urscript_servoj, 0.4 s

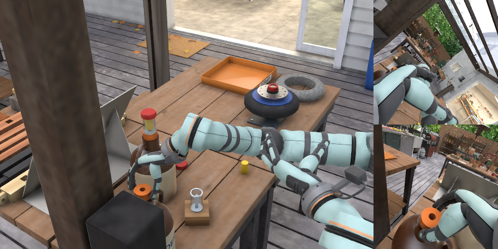R joints 99 37 -33 69 73 -109 112, 766 -134 230, 24 34 -91, 83 -55 1, 50, tips 13 7 104, 18 70 106, 4 70 105. L joints 131 87 -78 125 -10 3 -129, 458 9 468, -30 -94 17, -94 32 9, 81, tips 13 10 103, 18 -89 104, 3 -89 105. Torso joints 103. Base. Camera 640 616 898, 2 -84 -54, -100 0 -2
servoj([1.7251, 0.6541, -0.5836, 1.2065, 1.2659, -1.9096, 1.9576]) # right
rq_move(95) # right
set_thumb([0.013, 0.007, 0.104]) # right
set_index([0.018, 0.070, 0.106]) # right
set_middle([0.004, 0.070, 0.105]) # right
servoj([2.2875, 1.5104, -1.3567, 2.1750, -0.1710, 0.0591, -2.2457]) # left
rq_move(0) # left
set_thumb([0.013, 0.010, 0.103]) # left
set_index([0.018, -0.089, 0.104]) # left
set_middle([0.003, -0.089, 0.105]) # left
set_torso([0.103])
set_base([0.000, 0.000, 0.0000])

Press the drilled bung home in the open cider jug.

servoj([1.8535, 0.5818, -0.6220, 1.0143, 1.3082, -2.0403, 1.8898]) # right
servoj([2.2867, 1.5106, -1.3561, 2.1755, -0.1710, 0.0589, -2.2458]) # left
set_base([0.000, 0.000, -0.0001])
